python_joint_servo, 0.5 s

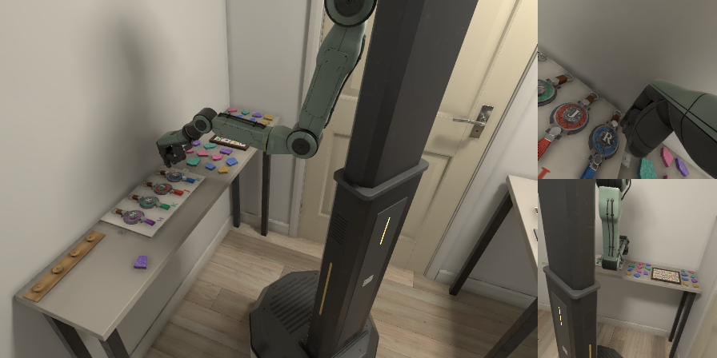R joints -36 5 91 0 -49 -1, 538 354 51, 14 10 -98, 80 58 17, 0, tips 28 53 96, 23 57 149, 8 52 90, -13 48 80. Torso joints 794. Base. Camera -522 680 787, 64 -48 -60, -58 -81 3
arm.servo_j([-0.622, 0.091, 1.587, 0.006, -0.859, -0.010])
arm.gripper.move(0.000)
arm.move_thumb(0.028, 0.053, 0.096)
arm.move_index(0.023, 0.057, 0.149)
arm.move_middle(0.008, 0.052, 0.090)
arm.move_ring(-0.013, 0.048, 0.080)
torso.move(0.794)
base.move(0.000, 0.000, 0.000)

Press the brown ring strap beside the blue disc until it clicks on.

arm.servo_j([-0.644, 0.096, 1.510, -0.015, -0.789, 0.020])
arm.move_index(0.023, 0.058, 0.149)
